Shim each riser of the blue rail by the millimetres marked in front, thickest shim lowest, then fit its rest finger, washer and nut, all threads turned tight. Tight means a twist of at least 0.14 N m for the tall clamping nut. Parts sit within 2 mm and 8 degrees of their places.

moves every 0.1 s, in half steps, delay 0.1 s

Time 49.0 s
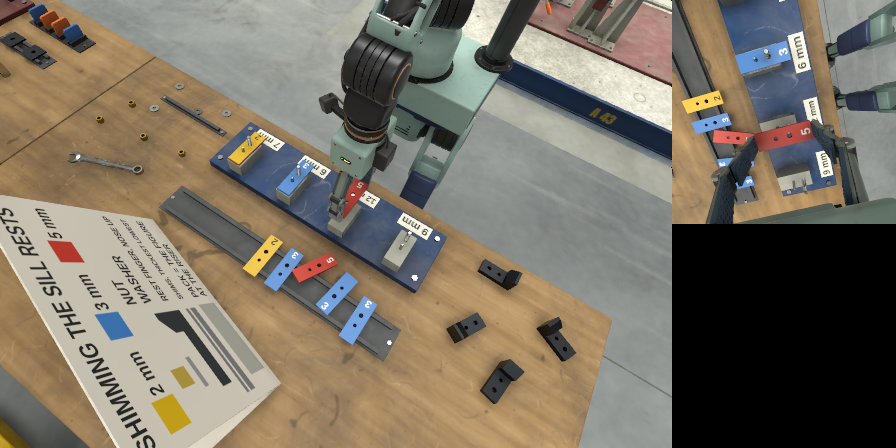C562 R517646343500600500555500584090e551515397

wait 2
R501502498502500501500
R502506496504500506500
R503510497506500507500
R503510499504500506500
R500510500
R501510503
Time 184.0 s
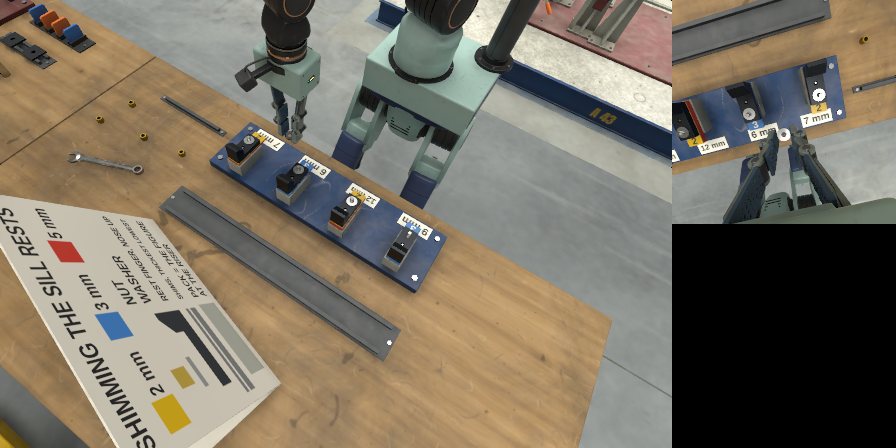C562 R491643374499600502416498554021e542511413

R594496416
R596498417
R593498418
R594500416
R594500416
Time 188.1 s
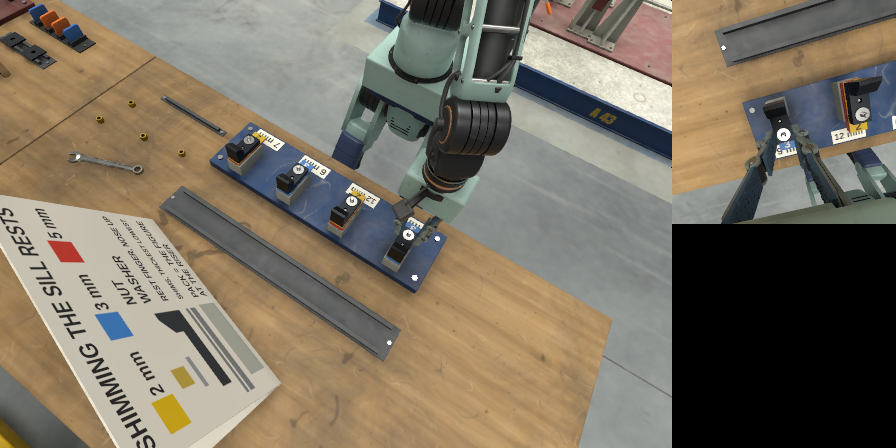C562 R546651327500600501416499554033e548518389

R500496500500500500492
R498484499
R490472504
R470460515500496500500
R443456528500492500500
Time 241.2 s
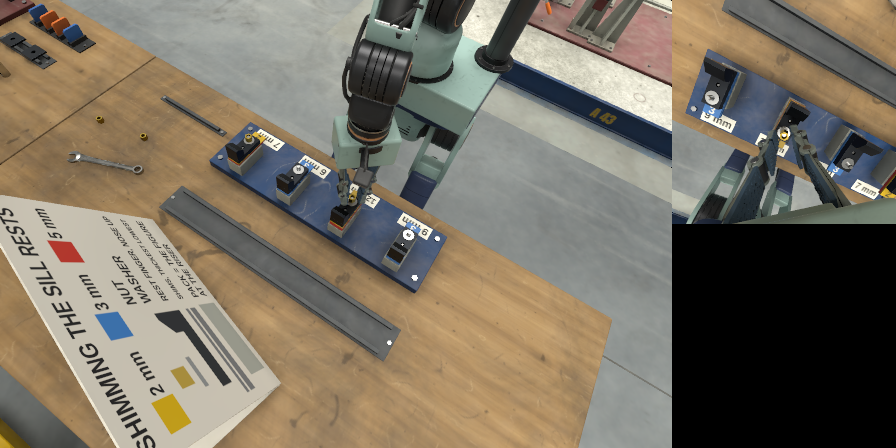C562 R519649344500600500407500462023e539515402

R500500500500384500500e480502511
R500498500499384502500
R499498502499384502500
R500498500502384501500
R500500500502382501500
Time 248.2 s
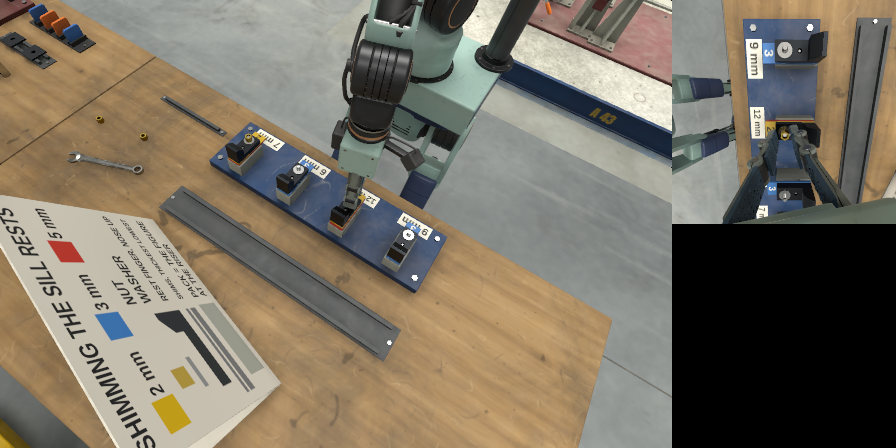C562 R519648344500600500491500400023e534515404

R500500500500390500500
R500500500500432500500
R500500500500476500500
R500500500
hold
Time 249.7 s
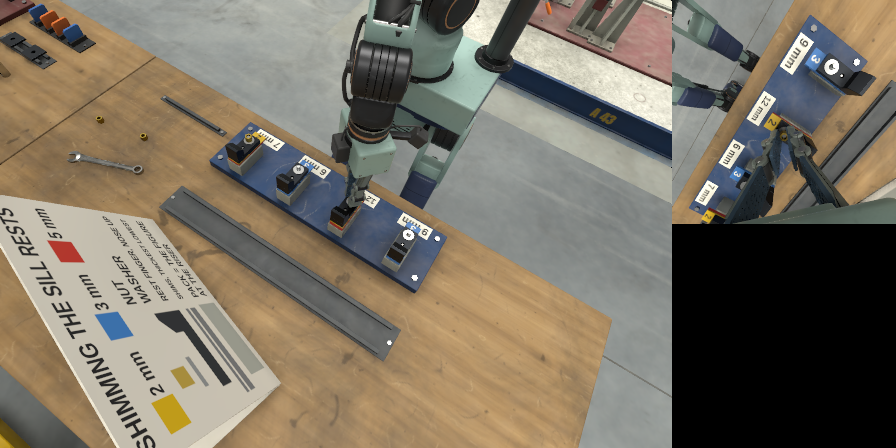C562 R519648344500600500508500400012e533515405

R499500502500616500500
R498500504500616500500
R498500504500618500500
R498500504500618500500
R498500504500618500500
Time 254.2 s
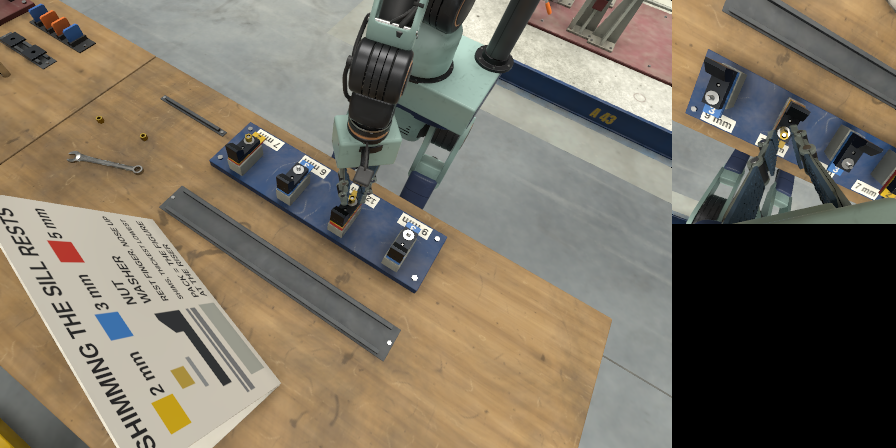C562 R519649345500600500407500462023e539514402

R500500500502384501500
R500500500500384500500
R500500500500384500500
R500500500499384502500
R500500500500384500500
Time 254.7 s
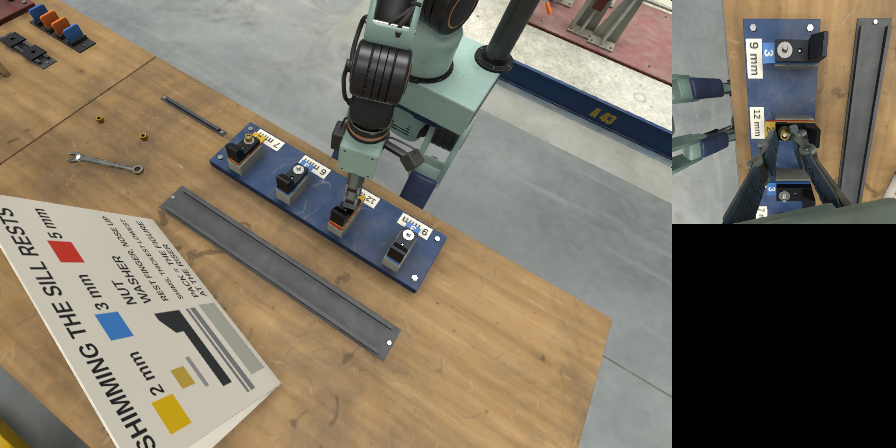C562 R519649344500600500502500400023e534515405

R500500500500392500500
R500502500500434500500
R502500501500476500500
R500500500
hold
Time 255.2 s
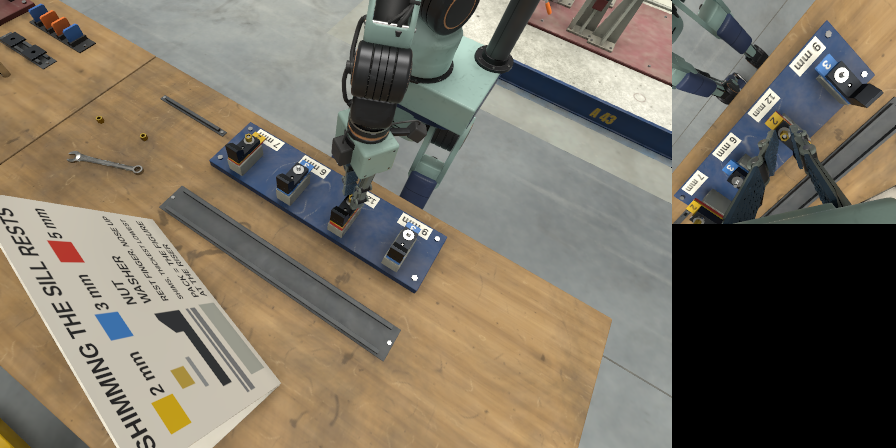C562 R519649344500600500542500409023e531516406

R500500500500502500486
hold
hold
hold
hold
hold
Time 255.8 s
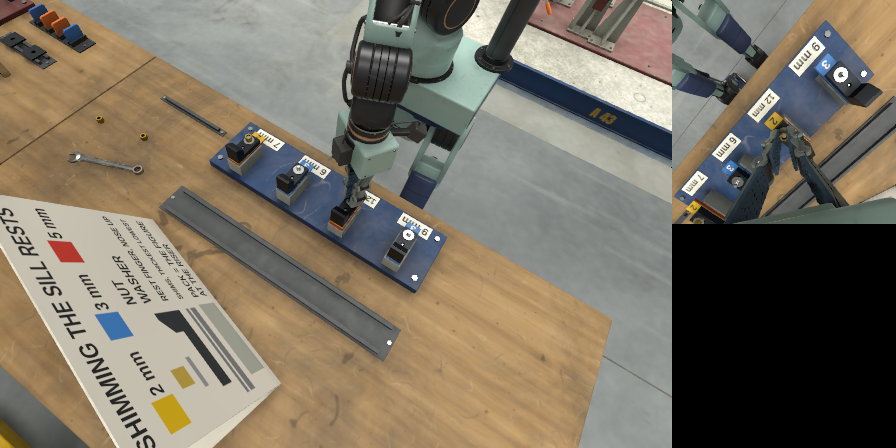C562 R519649344500600500542500409013e531516406

R499500502500508500500
R499500502500548500500
R499500502500592500500
R499500502500614500500
R499500502500616500500
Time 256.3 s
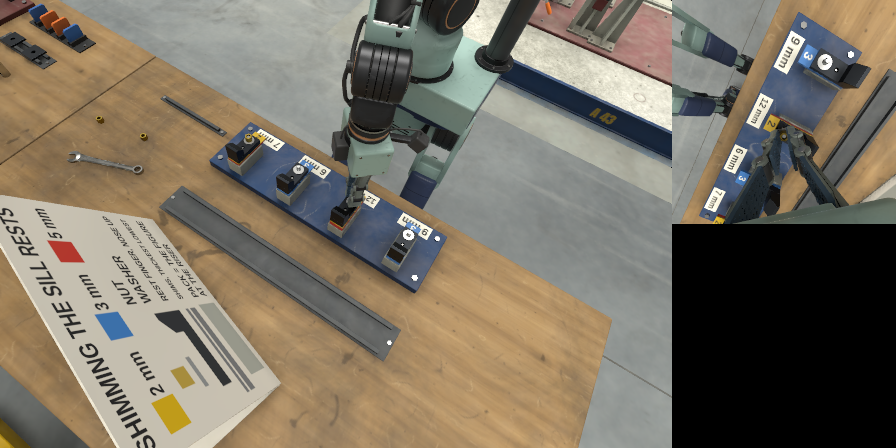C562 R519649344500600500498500400012e534515404

R498500504500618500500
R498500504500616500500
R498500504501618498500
R500500504501620498500
R500500504500618500500
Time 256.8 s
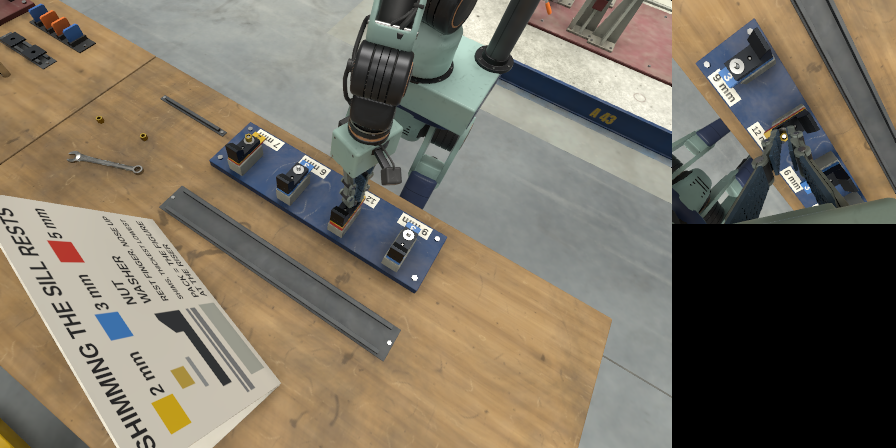C562 R519649344500600500410500456012e538515402

R500500504500618500500
R500500504501618498500
R502500505501618498500
R502500505501618498500
R502500505501618498500
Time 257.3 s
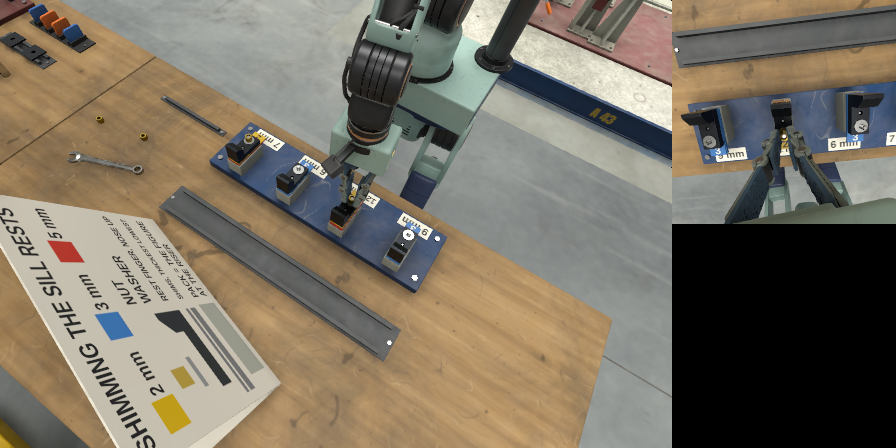C562 R518649344499600500419500559012e542514401

R503500503499618497500
R503500503499616497500
R503500503501618498500
R504500502501618498500
R504500502499618497500
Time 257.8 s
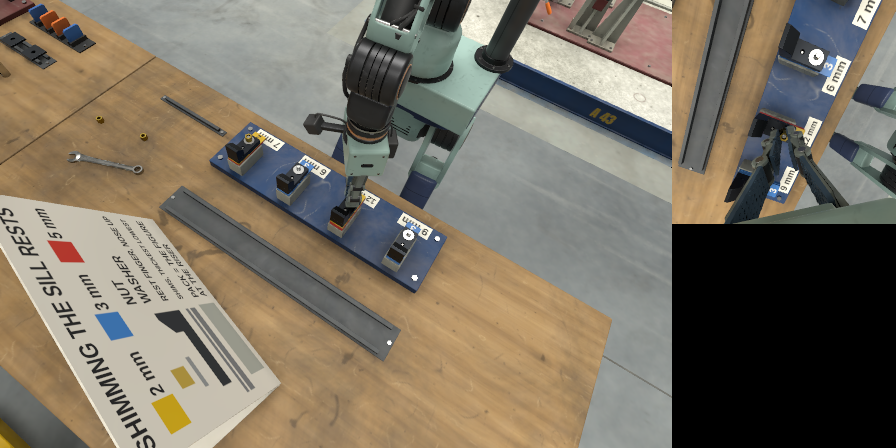C562 R518649344499600500515500599012e546514399

R504500502499618497500
R504500502501618498500
R502500501501616498500
R502500501501616498500
R503500499501608498500
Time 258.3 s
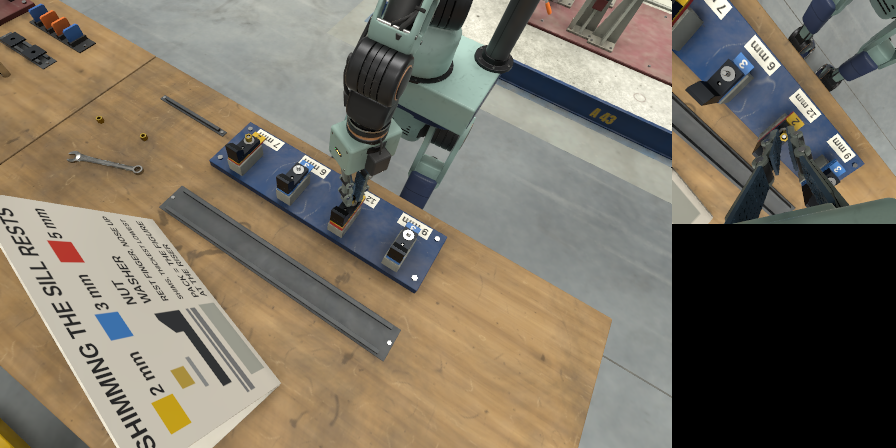C562 R518649345500600500598500522012e549515397

R503500499501570498500
R502500501498526499510
hold
hold
hold
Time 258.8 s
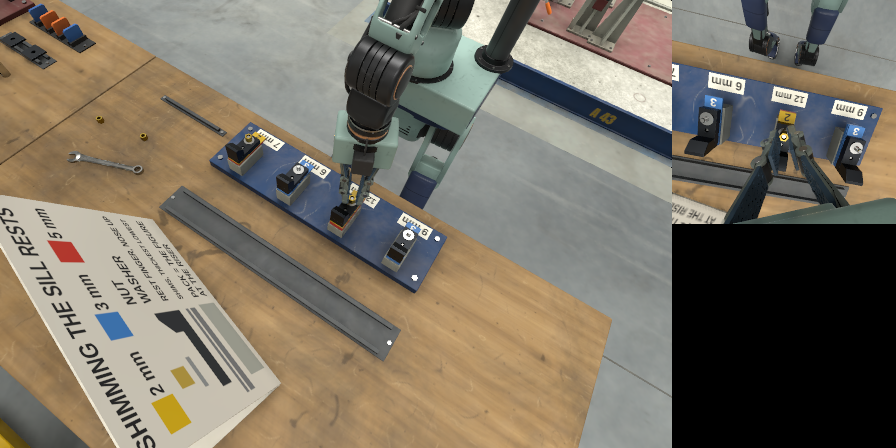C562 R518649345500600499600500490023e551515397

R498500499500492500500
R498500499502450501500
R500500500502408501500
R500500500500386500500
R500500500500382500500
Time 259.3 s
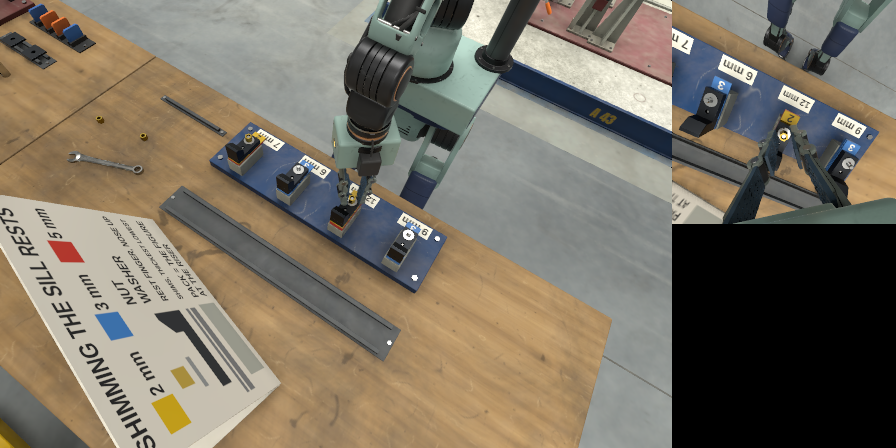C562 R518649345500600500594500535023e549515398

R500500500499382502500
R501500498499386502500
R500498500500384500500
R500500500500382500500
R500500500500384500500
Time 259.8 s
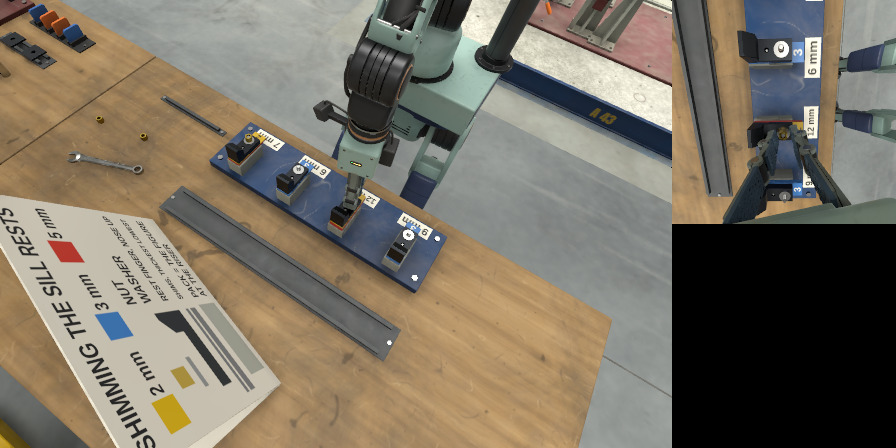C562 R518649345500600500511500599023e545514399

R500500500499384502500
R500500500499384502500
R500500500500384500500
R500500500502384501500
R500500500502384501500
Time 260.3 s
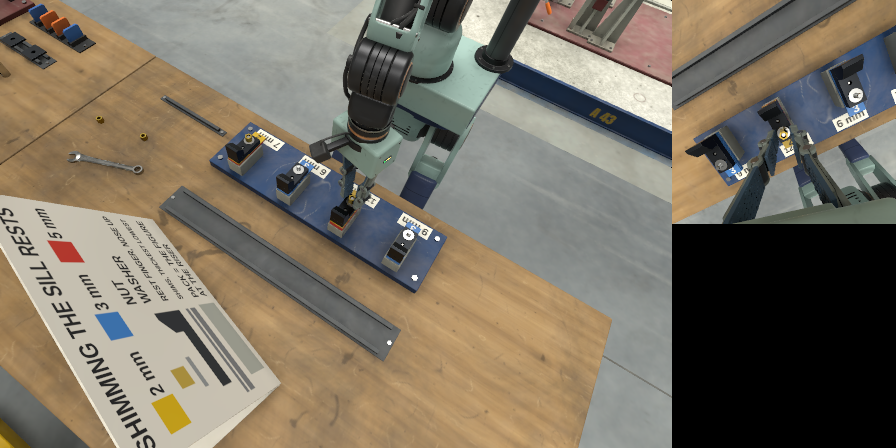C562 R519649345500600500417500556023e542514401

R500500500500384500500
R500500500500384500500
R500500500499384502500
R500500500499382502500e478502510
R500500500502384501500
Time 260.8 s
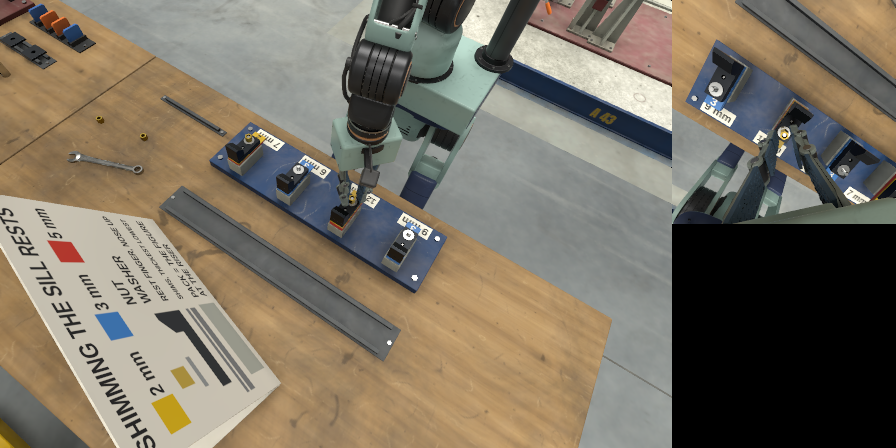C562 R519649344500600500412500452023e537515403

R499500502502386501500
R500500500500384500500
R500500500500384500500
R500500500500382500500
R501500498500390500500
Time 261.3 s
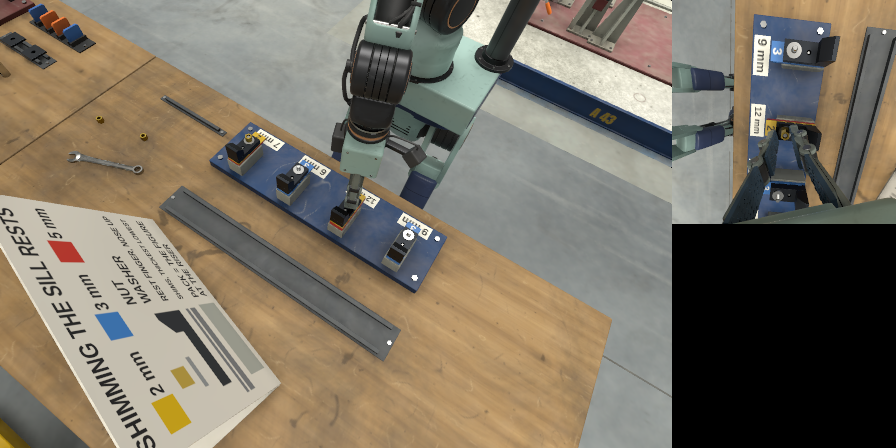C562 R519649344500600500502500400023e532515405

R500500500500432500500
hold
hold
hold
R500500500500500500484
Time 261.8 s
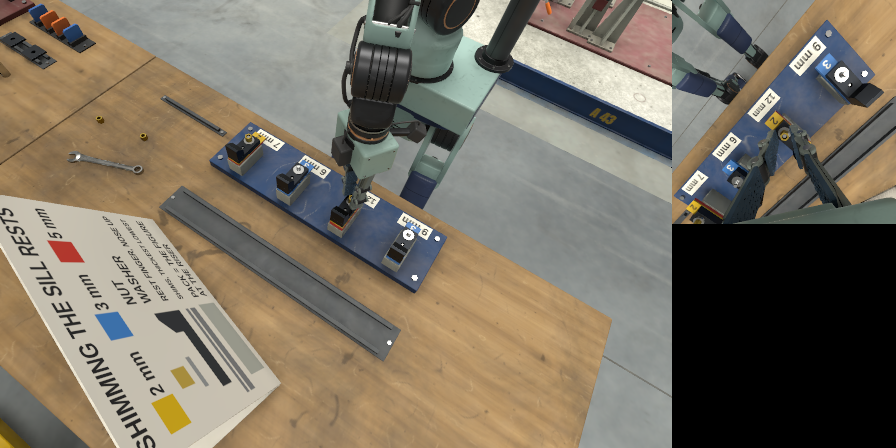C562 R519649344500600500542500409023e530516406

hold
hold
hold
hold
hold
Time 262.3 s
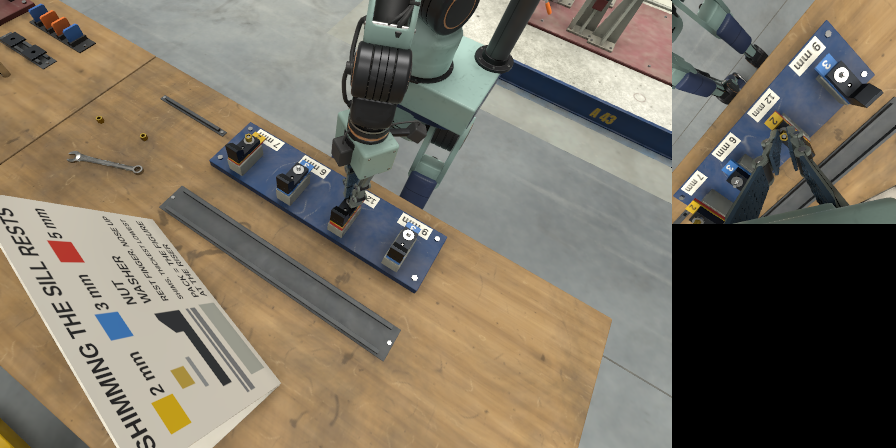C562 R519649344500600500542500409012e530516406

R499500502500528500500
R499500502500574500500
R499500502500606500500
R499500502500618500500
R499500502500620500500
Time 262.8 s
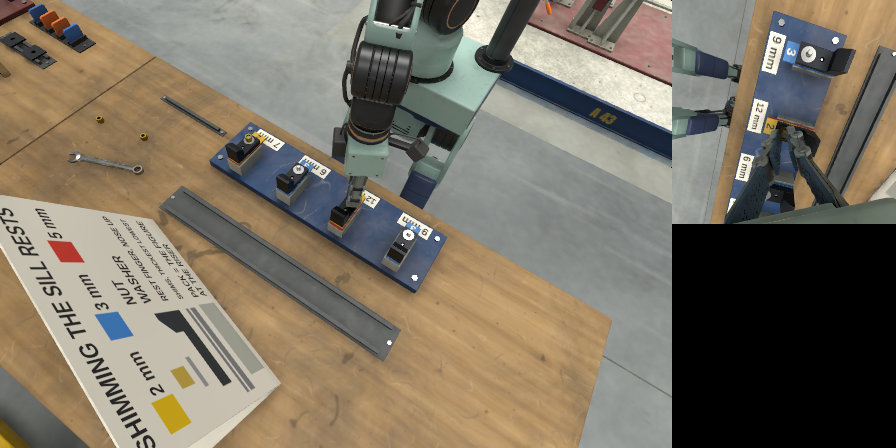C562 R519649344500600500475500403012e534515404

R498500504500620500500
R498500504498620499500
R500500504498620499500
R500500504501620498500
R500500504501620498500
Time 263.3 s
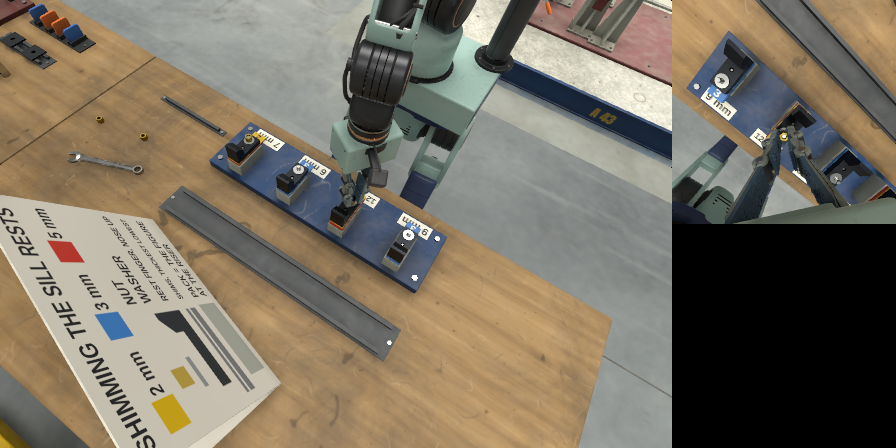C562 R519649344500600499402500479012e539515402

R500500504501620498500
R500500504501620498500
R502500505501618498500
R502500505499620497500
R503500503499620497500
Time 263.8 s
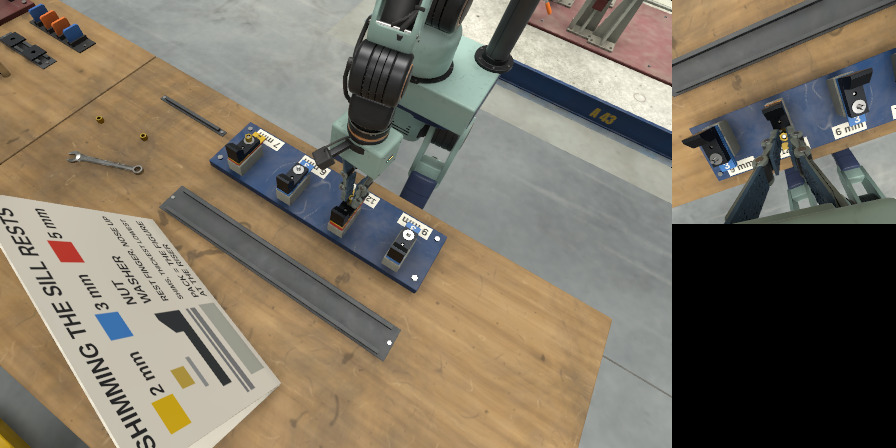C562 R518649344499600500438500578012e543514400

R503500503499620497500
R503500503501620498500
R503500503500620496500
R504500502499614497500
R504500502501604498500
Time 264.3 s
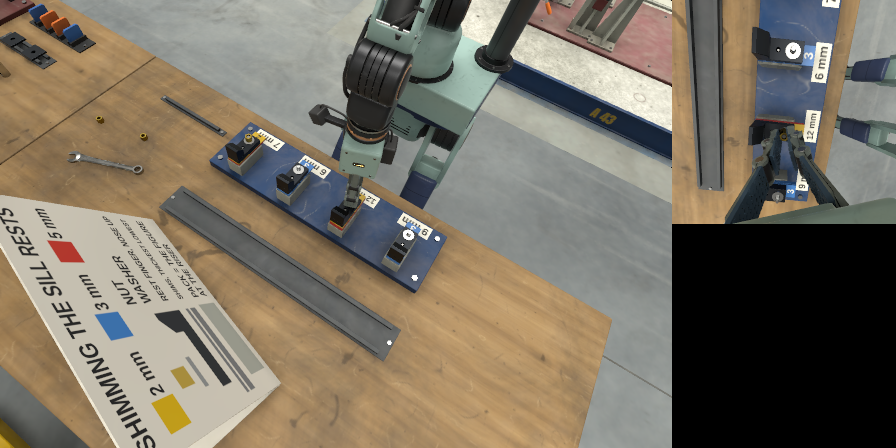C562 R518649345500600500541501591012e546514399

R504500502501584498500
R504500502501564498500
R504500502501542498500
hold
hold
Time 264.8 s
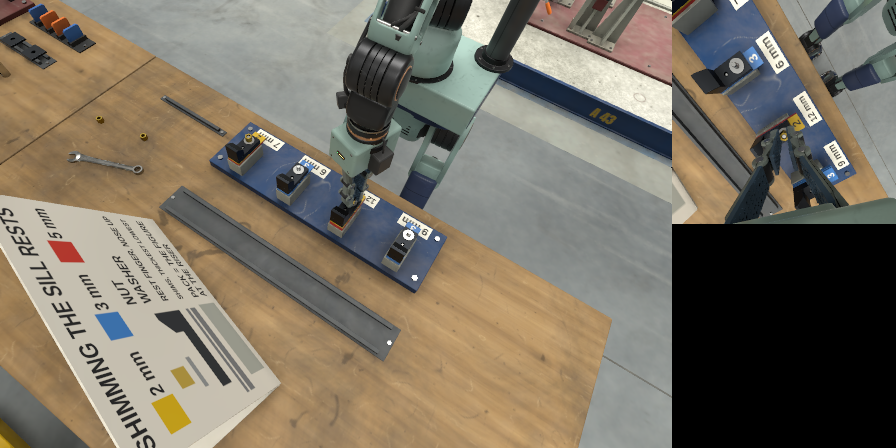C562 R518649345500600500579500562012e548514398

hold
R502500501500504500512
hold
hold
hold
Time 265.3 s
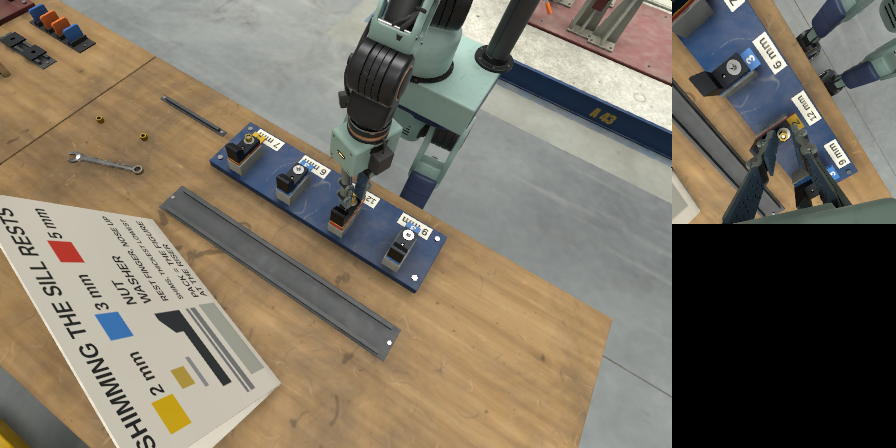C562 R518649345500600500580500561024e548514398

R500494500501498498500
R497482503500496500500
R479470509500488500500
R453462519500472500500
R424466531500456500500
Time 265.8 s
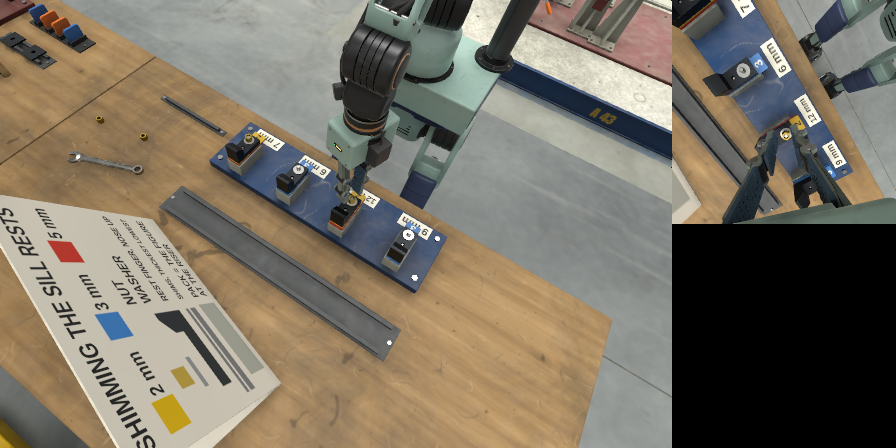C562 R514643347500600500573500569024e548513402

R400478540500440500500
R388488544500432500500
R383494546502430501500
R385496545501430503500
R385500547501428503500
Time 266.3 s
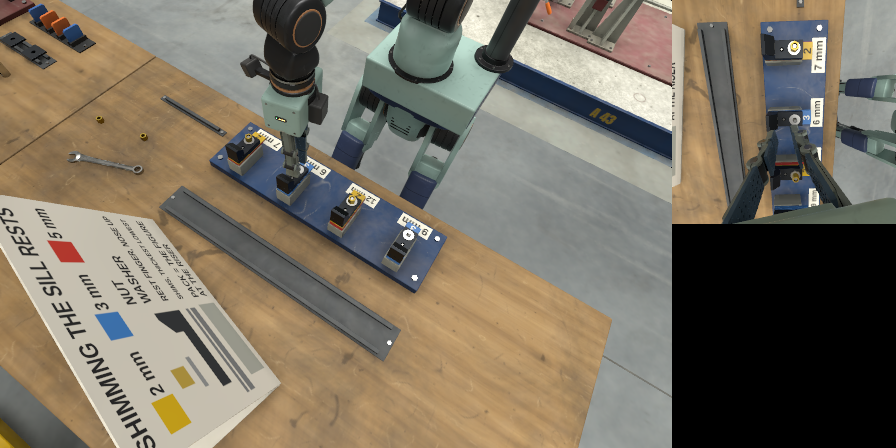C562 R484640358501600500520500598024e537515403

R384500549499428502500
R383500546499430502500
R383502546501428503500
R385506545501428503500
R387516546501430503500
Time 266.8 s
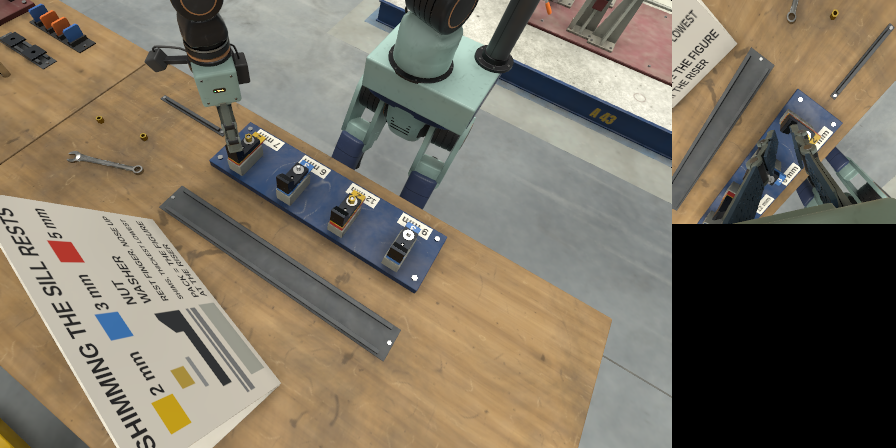C562 R453640371501600500456500590024e519521402

R387528546501430503500
R390538545501428503500
R391544543499428502500
R395548543499430502500
R395548543499430502500
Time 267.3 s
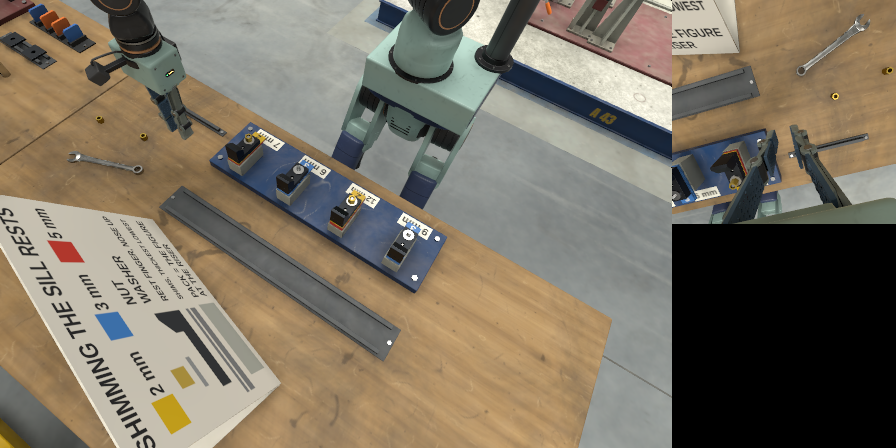C562 R424651383502600501410501544024e496536406

R397548539499432502500
R402546537499436502500
R423540528500448504500
R451528518500466504500
R474516506498482504500
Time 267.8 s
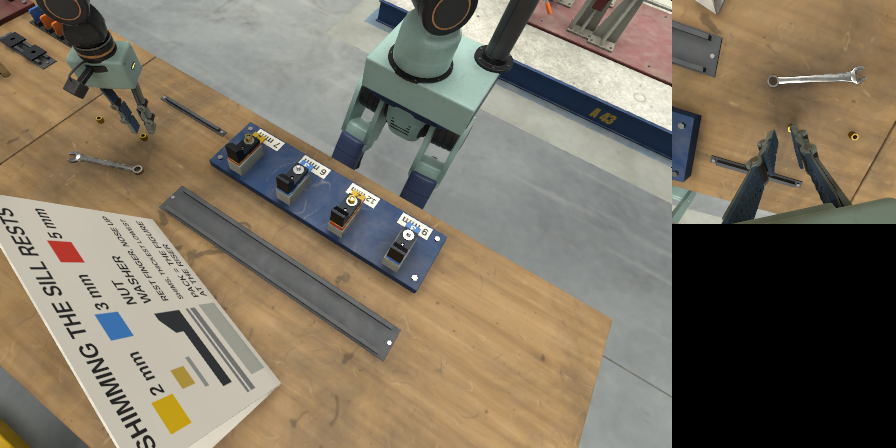C562 R402662392502600501400502494024e479556413

hold
R498502499
hold
hold
hold
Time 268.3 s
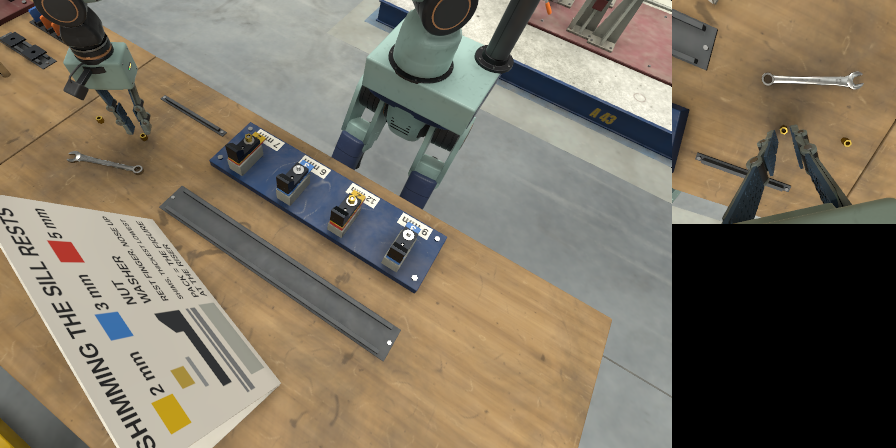C562 R400663393500600500400500491024e478557413

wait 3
R500508500500504500500
R500518500500508500500
R503524499500508500500
R502526501500506500500
R500522500
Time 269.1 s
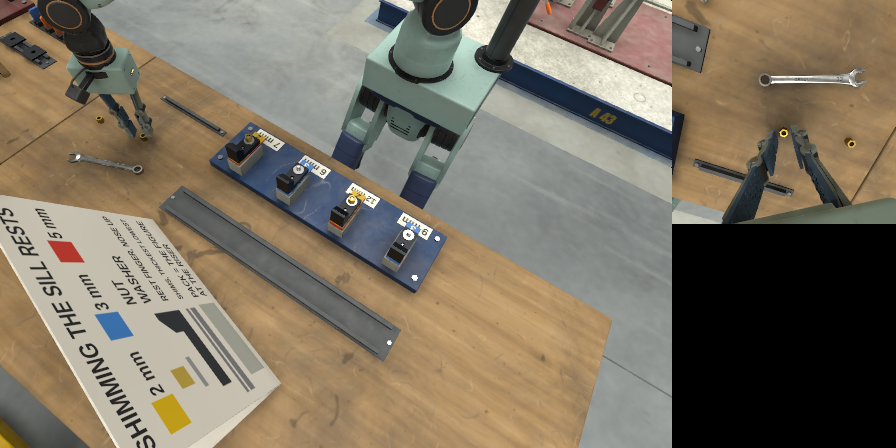C562 R400666392500600500400500496024e478559413

R498518499
R500512500
R500506500
R500506500
hold
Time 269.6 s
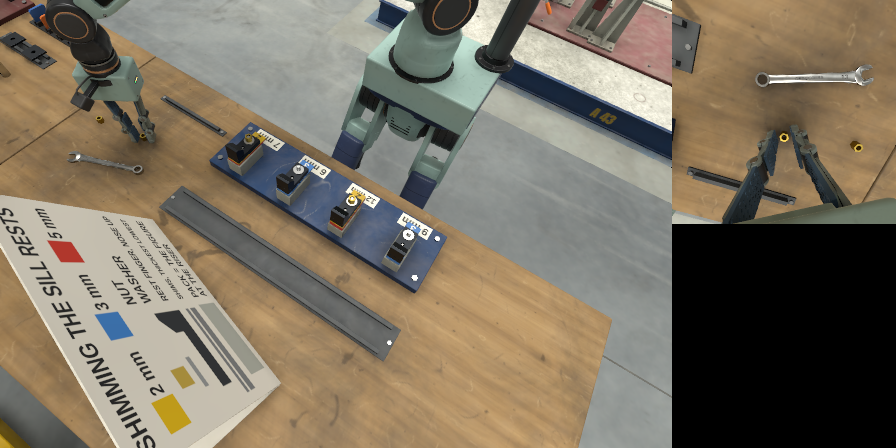C562 R400669392500600500400500497024e477561412

R500506500500500500490
R500506500500500500490
R499506502500500500490
R497504501500500500493
R499504502
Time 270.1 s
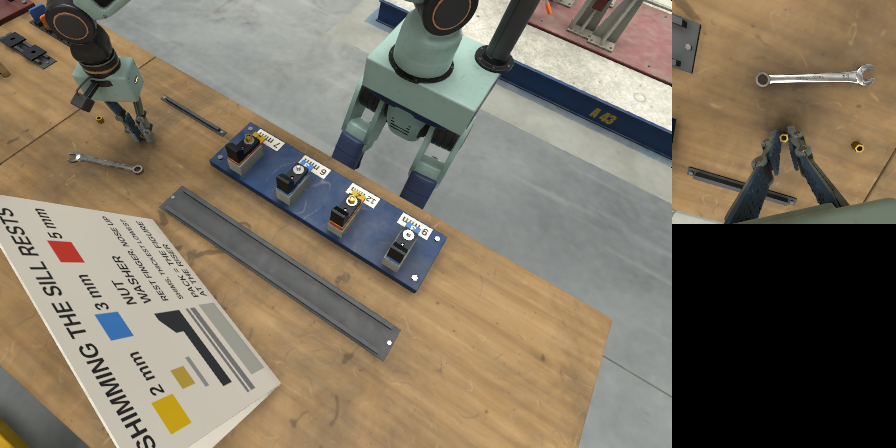C562 R400670392501600500400501497013e477561412

hold
hold
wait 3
R500496500
R502484501500498500500
R512462497500492500500
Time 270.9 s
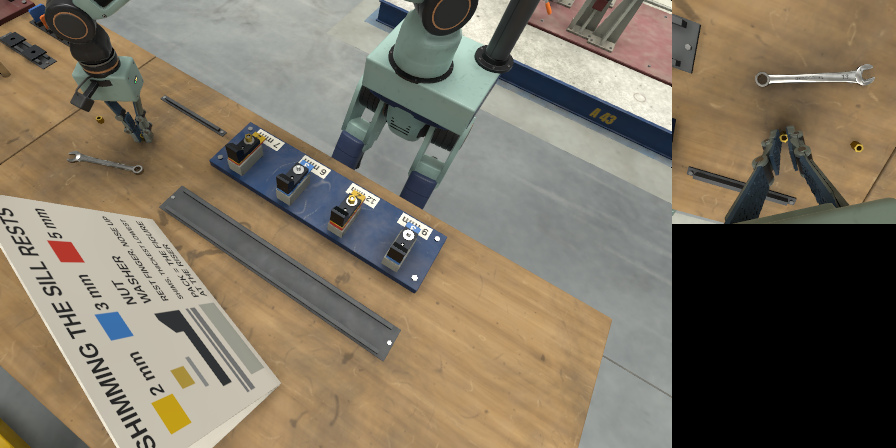C562 R400668392500600500400500496012e477560413

R527444492500484500500
R553440483500470500500
R578442474501456498500
R594448468501448498500
R601452467501442498500
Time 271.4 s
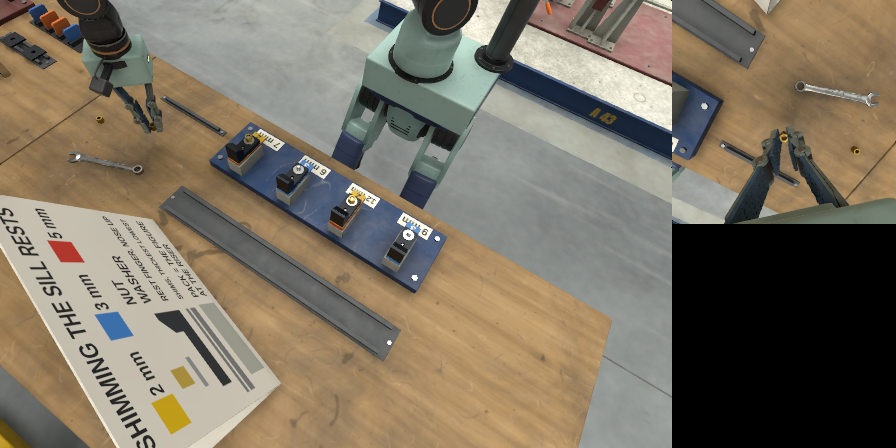C562 R416653387500600500406500466012e490541414

R604454466501440498500
R604454466501440498500
R604458466501440498500
R606462465502440496500
R606472465502440496500
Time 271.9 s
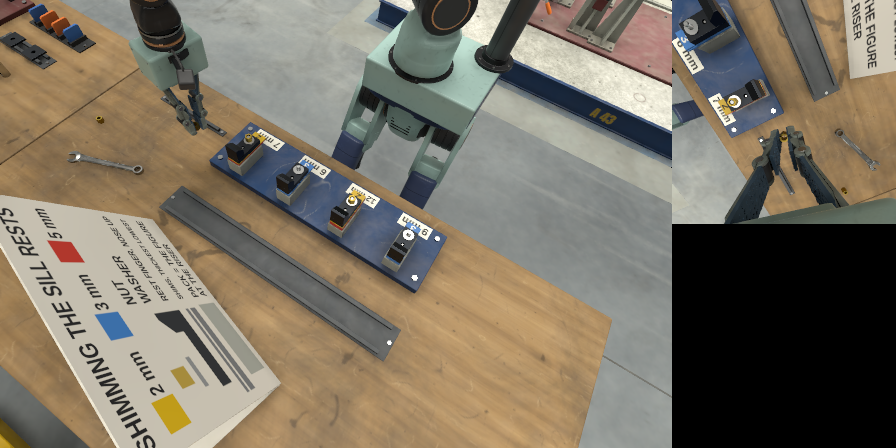C562 R444642378499600500439500421012e509524417

R606484465501440498500
R609494463499440497500
R611500462499442497500
R611508462501440498500
R609512463501442498500
